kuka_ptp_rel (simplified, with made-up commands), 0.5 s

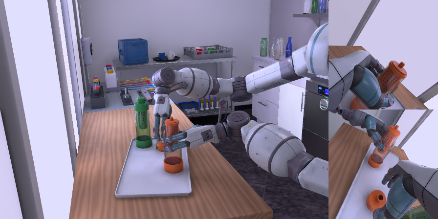R joints 39 61 0 93 88 -81 -45, 644 -540 79, 0 0 -100, 65 76 0, 75, tips 22 11 153, 30 106 155, 6 106 154. L joints 77 4 -80 99 -16 -70 149, 704 -356 124, 47 -82 -34, -87 -49 -3, 54, tips 27 -20 153, 31 -93 154, 5 -95 155. Torso joints 475. Camera 1197 619 576, -41 -86 -29, -89 45 -5

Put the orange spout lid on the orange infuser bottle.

R: PTP_REL {A1 -1.34, A2 -0.97, A3 -0.24, A4 -0.63, A5 -0.82, A6 1.42, A7 -1.24}
R: GRIP(64.4)
R: SET_thumb({thumb_x 0.1, thumb_y 5.5, thumb_z 0.1})
R: SET_index({index_x 0.0, index_y -5.2, index_z 0.0})
R: SET_middle({middle_x 0.0, middle_y -5.5, middle_z 0.0})
L: GRIP(39.1)
